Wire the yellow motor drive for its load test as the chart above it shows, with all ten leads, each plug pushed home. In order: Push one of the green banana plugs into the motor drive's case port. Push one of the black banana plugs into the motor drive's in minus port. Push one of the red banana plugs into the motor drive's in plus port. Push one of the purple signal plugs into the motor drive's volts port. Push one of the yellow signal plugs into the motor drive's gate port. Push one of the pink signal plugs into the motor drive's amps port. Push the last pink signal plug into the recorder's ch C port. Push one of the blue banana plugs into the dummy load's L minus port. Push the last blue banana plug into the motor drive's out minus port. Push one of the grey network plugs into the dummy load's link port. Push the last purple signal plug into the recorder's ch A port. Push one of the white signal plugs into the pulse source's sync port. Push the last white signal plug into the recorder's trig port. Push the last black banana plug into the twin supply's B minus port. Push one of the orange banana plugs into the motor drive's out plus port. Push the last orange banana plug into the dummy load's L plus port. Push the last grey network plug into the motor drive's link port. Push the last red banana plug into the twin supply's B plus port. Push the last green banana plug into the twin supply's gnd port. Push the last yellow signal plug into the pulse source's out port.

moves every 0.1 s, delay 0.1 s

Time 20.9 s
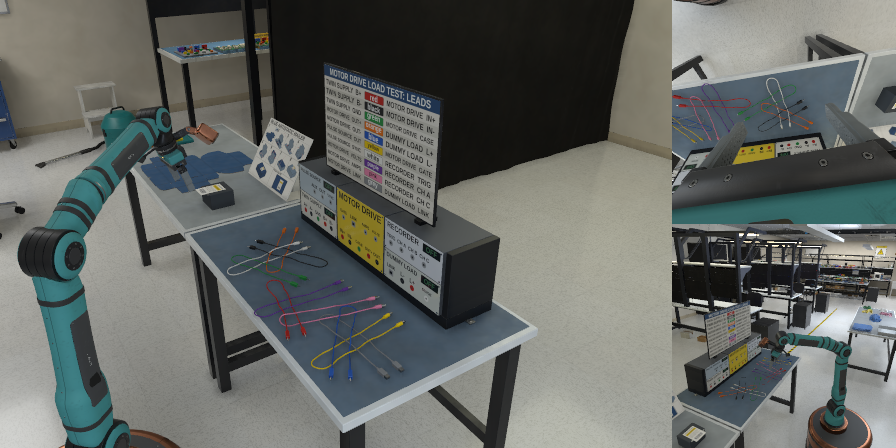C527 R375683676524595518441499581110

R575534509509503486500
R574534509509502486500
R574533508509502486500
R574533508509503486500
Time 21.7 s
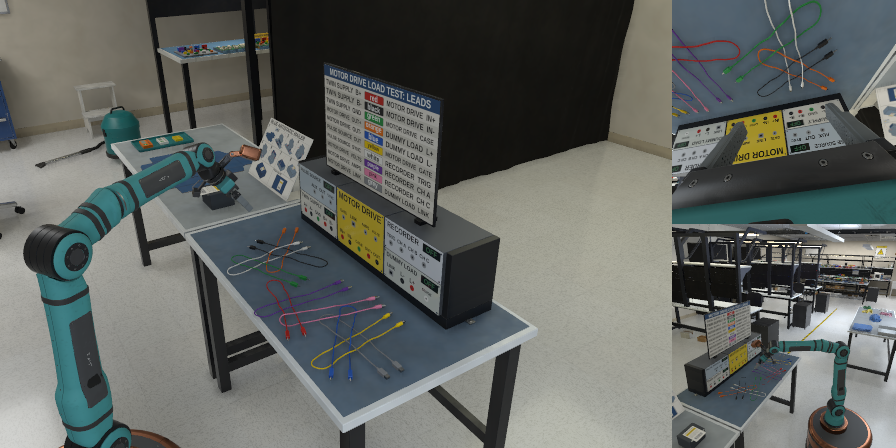C527 R420704683549581532446500584110

R561526507507502489500
R549521505506502491500
R533514503504501493500
R519508501
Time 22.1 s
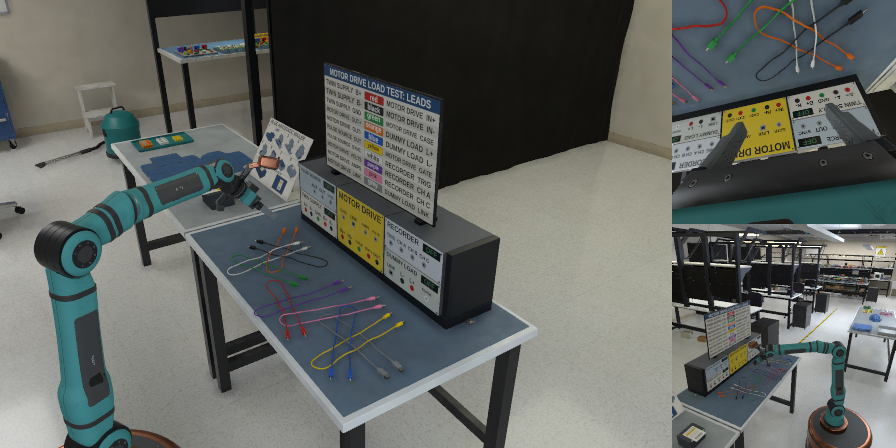C527 R438712685558573536448500585110

hold
hold
hold
hold
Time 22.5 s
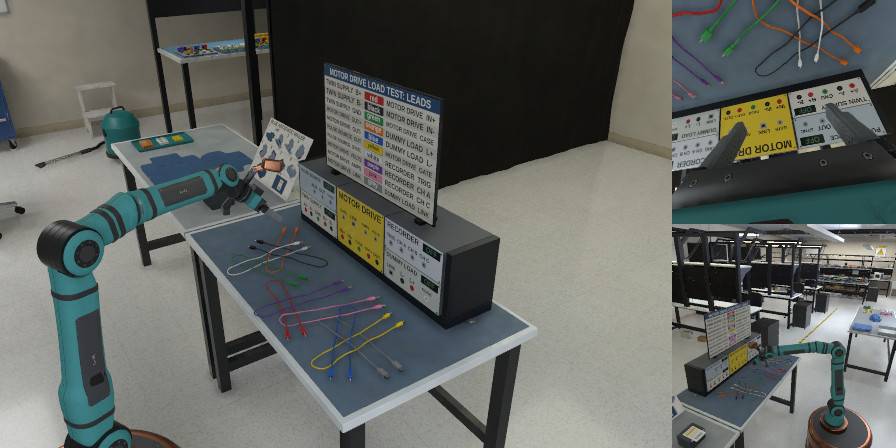C527 R442714685560571537448500585110

hold
hold
R499498499
R499497498
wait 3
R501499498500501500460
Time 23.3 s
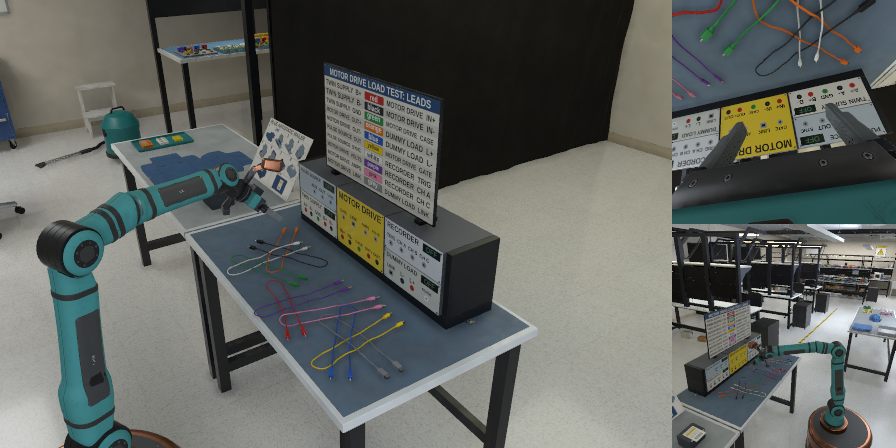C527 R442714685560571537448500585110

R504504496500505501460
R508510493500510502460
R512519490499517502460
R516525487499522503468
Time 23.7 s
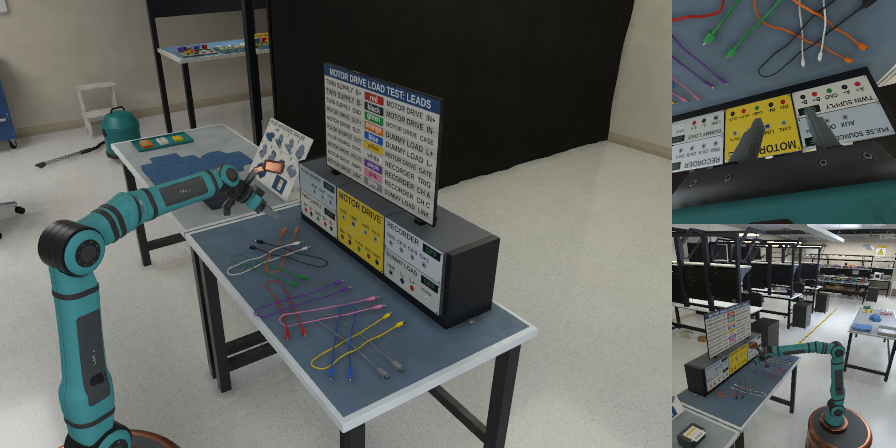C527 R443715684562571533453500588047

R518529485498525503500
R519530484499527504500
R519530483499527504500
R519531484499527504500
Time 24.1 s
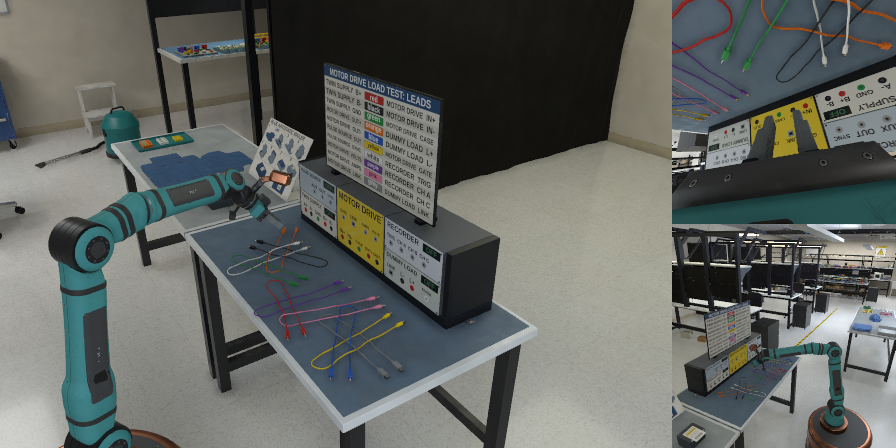C527 R448724680565574516476499597026

R519531483499527504500
R518532484499527504500
R518531484500528504500
R518531484500528504500
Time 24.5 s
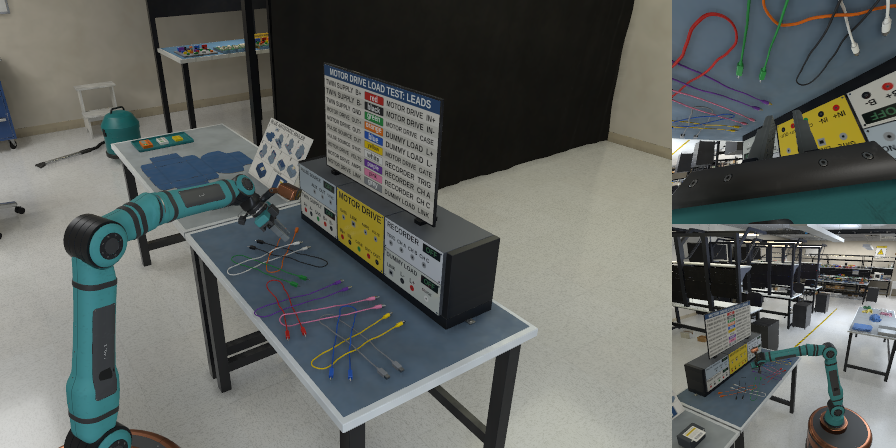C527 R454734676564577497505499600026

R517530484500528504500
R517531484500527504500
R516530485501526504500
R515528486501524503500
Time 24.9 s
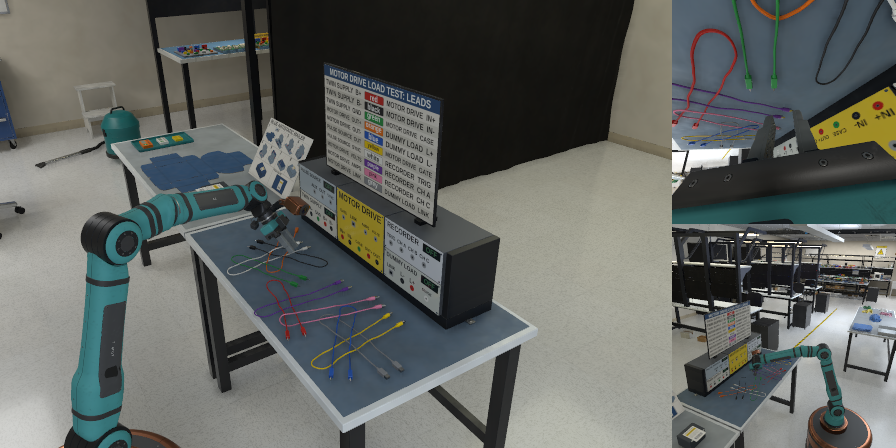C527 R460744672557580480533499594026

R512523489501520503500
R509518491500516502500
R506511494
R503504496500506501500
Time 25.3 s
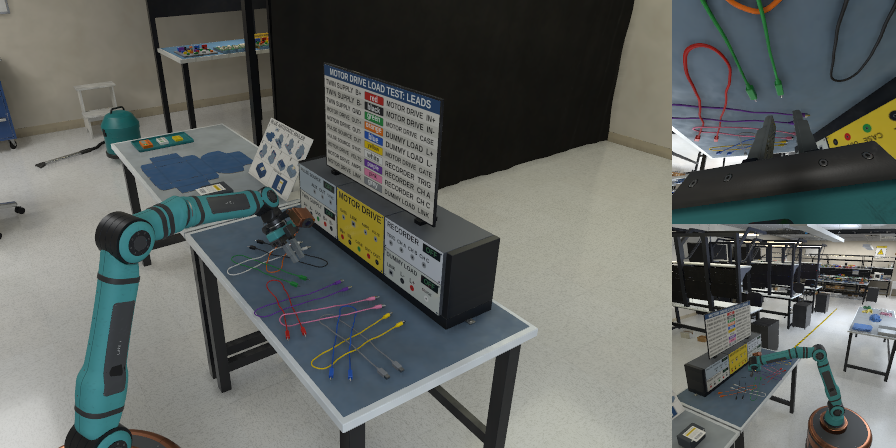C527 R464752669549582470552500585026

hold
hold
hold
R501504499498500496500
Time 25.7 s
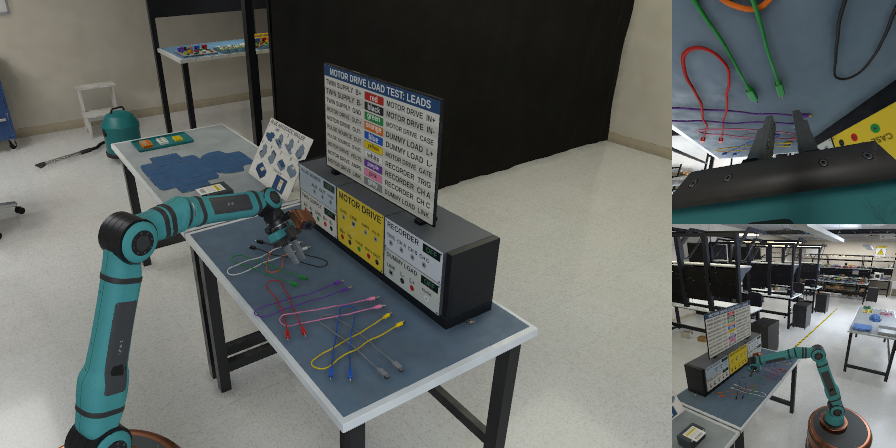C527 R464752668548582468555500583026

R502509498495500492500
R503515497491500486500
R503519496488500483500
R503522496487500481500
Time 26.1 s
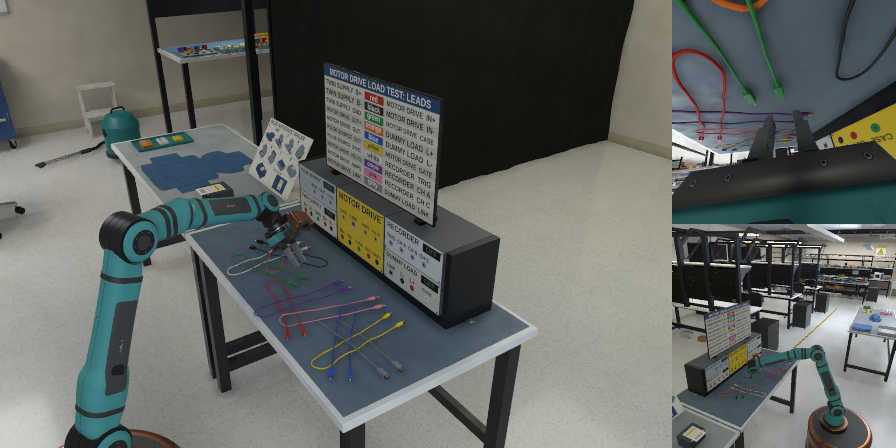C527 R465755668553578465556500583026

R502524497488500482500
R502526498491500486500
R501526498494500491500
R501518498
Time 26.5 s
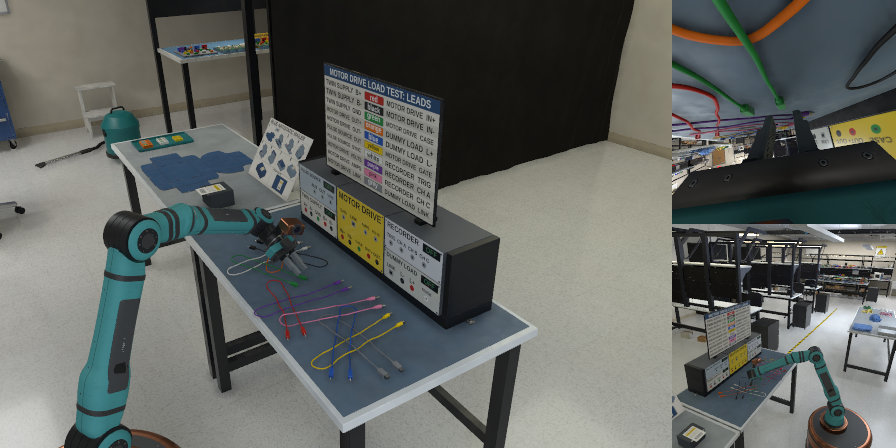C527 R466763667566560455556500583026

R500510498
hold
R500500499500500500474
hold
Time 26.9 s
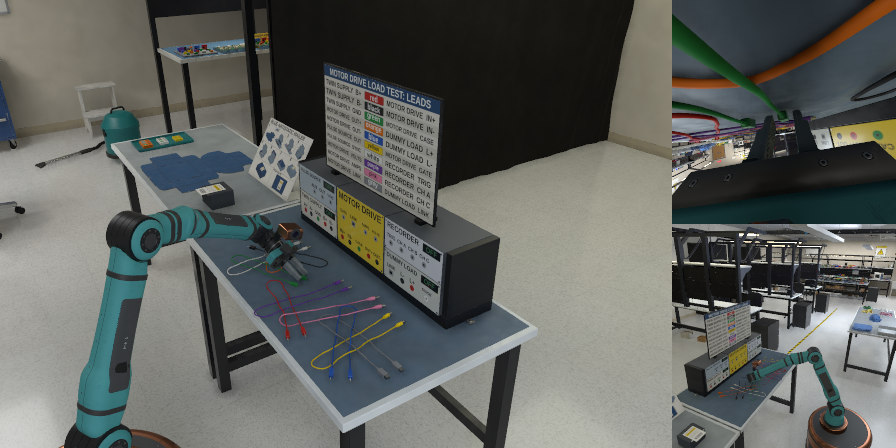C527 R466767667568558454556500583026

hold
hold
hold
hold
R500486499
